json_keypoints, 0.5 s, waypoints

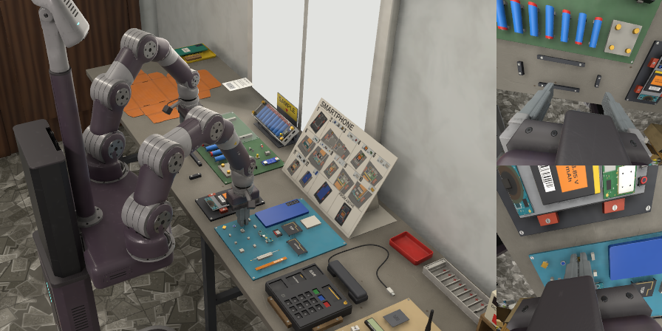R 421 -26 12, 0 0 -100, 100 1 0, 6. L 407 349 134, 0 0 -100, 0 -100 0, 94. Base. Camera -308 -1447 1354, 38 72 -58, 89 -46 0
{"right": {"points": [421.2, -25.6, 132.0, 408.3, -25.8, 12.0, 433.9, -25.6, 12.0]}, "left": {"points": [407.0, 348.5, 254.3, 406.7, 291.5, 134.2, 406.7, 405.5, 134.3]}, "base": [0.0, 0.0, 0.000]}

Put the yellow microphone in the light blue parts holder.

{"right": {"points": [420.9, -25.4, 130.2, 402.8, -25.6, 10.3, 438.4, -25.3, 10.2]}, "left": {"points": [407.3, 348.5, 254.3, 407.0, 291.5, 134.3, 407.0, 405.5, 134.4]}, "base": [0.0, -0.1, 0.000]}
